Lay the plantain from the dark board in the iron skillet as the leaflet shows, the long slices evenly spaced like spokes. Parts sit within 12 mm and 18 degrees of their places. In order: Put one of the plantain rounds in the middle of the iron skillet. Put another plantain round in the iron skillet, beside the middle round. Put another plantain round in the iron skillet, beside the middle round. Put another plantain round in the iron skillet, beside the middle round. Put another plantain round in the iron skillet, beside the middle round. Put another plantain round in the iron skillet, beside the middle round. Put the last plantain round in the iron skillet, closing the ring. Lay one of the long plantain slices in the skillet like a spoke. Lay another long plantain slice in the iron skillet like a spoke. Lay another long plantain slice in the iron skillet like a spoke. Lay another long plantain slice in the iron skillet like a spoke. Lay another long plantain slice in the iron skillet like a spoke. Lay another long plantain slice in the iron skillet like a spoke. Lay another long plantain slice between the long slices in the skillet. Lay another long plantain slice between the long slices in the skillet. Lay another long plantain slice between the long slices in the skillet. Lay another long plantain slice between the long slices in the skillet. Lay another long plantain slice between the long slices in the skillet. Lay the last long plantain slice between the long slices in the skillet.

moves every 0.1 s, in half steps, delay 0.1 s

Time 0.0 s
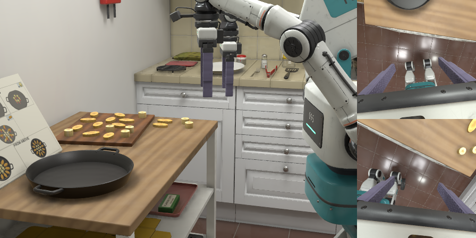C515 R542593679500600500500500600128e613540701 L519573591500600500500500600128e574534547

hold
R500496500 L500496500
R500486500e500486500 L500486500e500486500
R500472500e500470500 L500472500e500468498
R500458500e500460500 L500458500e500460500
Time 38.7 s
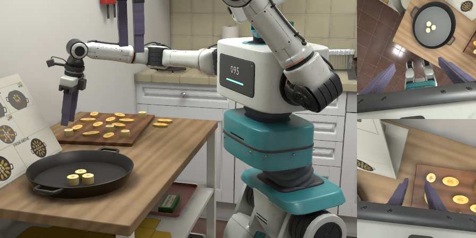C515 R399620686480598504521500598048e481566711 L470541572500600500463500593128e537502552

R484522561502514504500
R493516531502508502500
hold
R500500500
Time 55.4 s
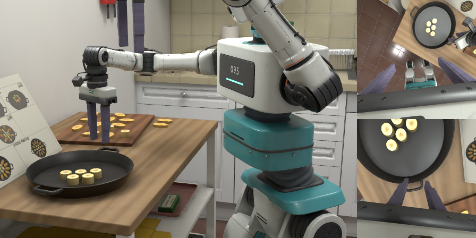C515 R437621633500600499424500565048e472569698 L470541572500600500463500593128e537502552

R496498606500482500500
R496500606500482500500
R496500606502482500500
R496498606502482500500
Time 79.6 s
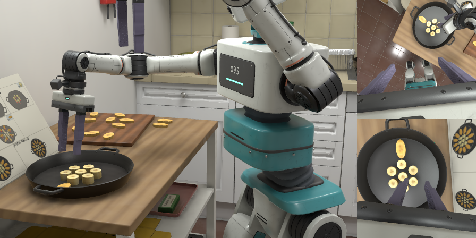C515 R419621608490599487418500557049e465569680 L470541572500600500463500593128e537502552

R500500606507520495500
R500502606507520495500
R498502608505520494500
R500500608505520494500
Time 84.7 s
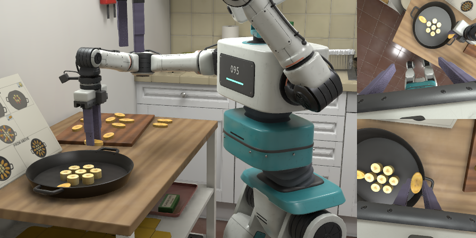C515 R434621620500600501539499592033e466569683 L470541572500600500463500593128e537502552

R521500398498532502500
R521500398498532500500
R522502396500534500500
R522504396500532502500e496494407
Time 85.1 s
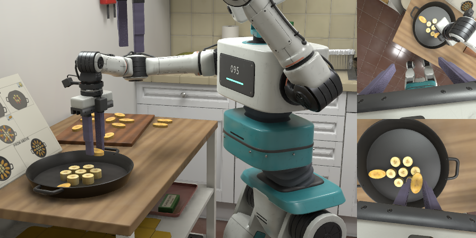C515 R439621600501600501559499581033e463570668 L470541572500600500463500593128e537502552

R521508402498530502500e502494414
R515518423498524502500
R511528449498516502500
R504522474
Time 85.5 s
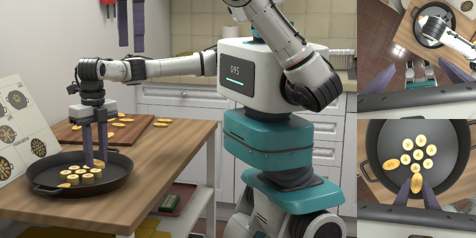C515 R443624579500600501575499566033e463569649 L470541572500600500463500593128e537502552

hold
R500500500500500500500
hold
R500504500
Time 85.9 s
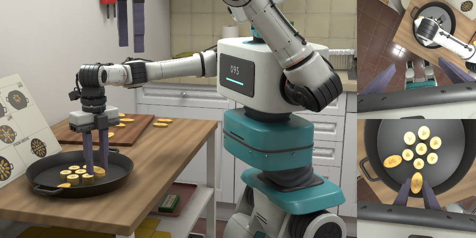C515 R444626576500600500577500563033e464571647 L470541572500600500463500593128e537502552

R500532502
R500558502
R500552500498500500500
R500532500498500500510
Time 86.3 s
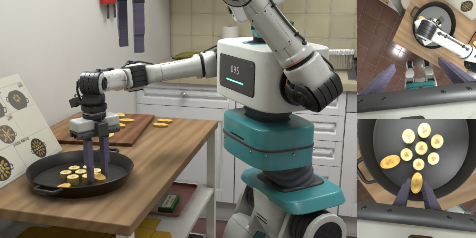C515 R444633576500600501577499563033e464574647 L470541572500600500463500593128e537502552

R500514500500500500506
hold
hold
hold
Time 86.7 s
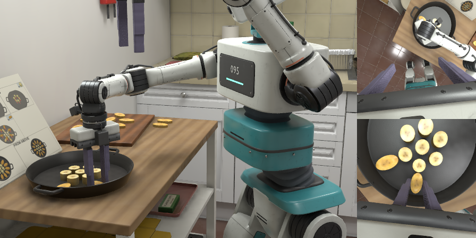C515 R444637576500600500578500563043e464576647 L470541572500600500463500593128e537502552

hold
hold
hold
R500472502
R499442508500502500510
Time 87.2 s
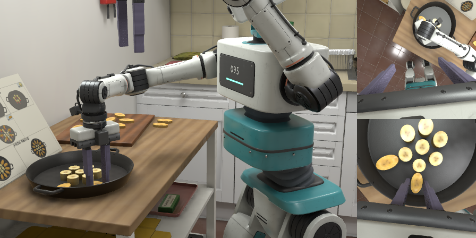C515 R444637576500600500577500563039e464576647 L470541572500600500463500593128e537502552

R493432533502504502500e491464527
R488438563506506505500e490464545
R482458589508508505500e492478564
R481478601508510505500e497480580
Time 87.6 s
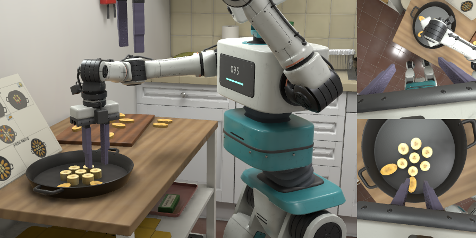C515 R442623585497600503580501560039e463570653 L470541572500600500463500593128e537502552

R480494605508510505500e500476582
R480498605510510505500e507482581
R480500607510512503500e511494575
R478500606510512503500e514494570
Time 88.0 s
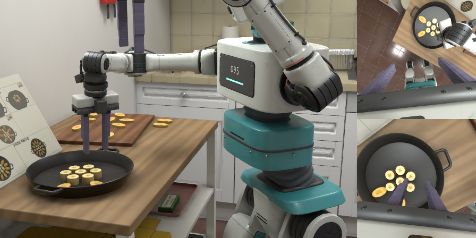C515 R437621609494599509584501554049e463565671 L470541572500600500463500593128e537502552

R480500607512510505500
R480498607512510505500
R480498605510512505500
R480500605510512505500
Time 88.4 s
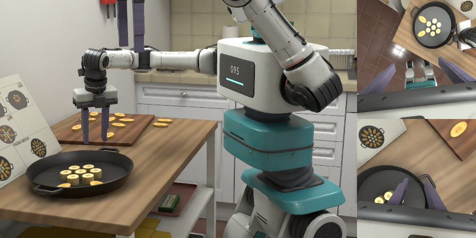C515 R432621635491598517589500546049e469565691 L470541572500600500463500593128e537502552

R480500607510510505500
R480498607512510503500e531492557
R480498607512512503500e532490549
R480498605512512503500
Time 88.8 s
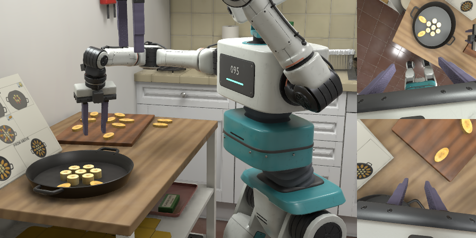C515 R428621659489596526592500538049e476564704 L470541572500600500463500593128e537502552

R480500605510510503500
R480500607510510505500
R480498607512510505500
R482498605512510503500
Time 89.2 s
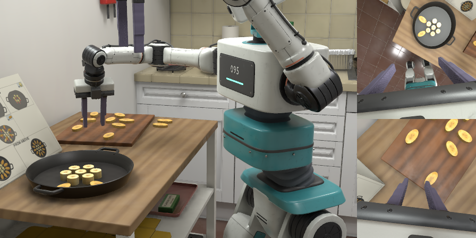C515 R424621679489594532595500532049e482564711 L470541572500600500463500593128e537502552

R482498605512512503500
R480498607512512503500
R480498607510510503500
R482498605510510503500
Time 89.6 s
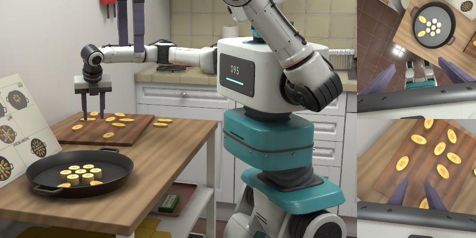C515 R420620706491591541597500522049e489564719 L470541572500600500463500593128e537502552

R482498605512510503500
R480498605512510503500e511494511
R482498605512510503500
R482498607512510503500
